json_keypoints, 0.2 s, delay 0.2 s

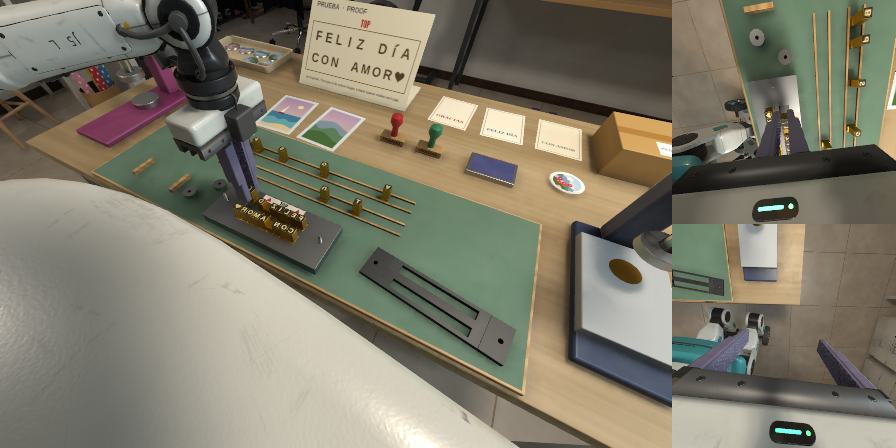R 270 -336 1039, 0 0 -100, 0 -100 0, 128. L 319 364 830, 0 0 -100, 99 12 0, 13. Base. Head 35 53. Camera 131 43 1178, 49 35 -80, 58 -82 0
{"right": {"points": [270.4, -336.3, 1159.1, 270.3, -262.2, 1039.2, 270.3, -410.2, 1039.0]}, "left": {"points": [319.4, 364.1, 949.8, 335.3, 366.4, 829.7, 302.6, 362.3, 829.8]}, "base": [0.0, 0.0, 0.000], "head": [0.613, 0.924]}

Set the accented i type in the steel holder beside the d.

{"right": {"points": [270.2, -336.2, 1159.1, 270.2, -262.2, 1039.1, 270.2, -410.2, 1039.1]}, "left": {"points": [318.9, 364.1, 943.6, 332.4, 366.0, 823.6, 305.5, 362.7, 823.6]}, "base": [-0.1, 0.0, 0.000]}
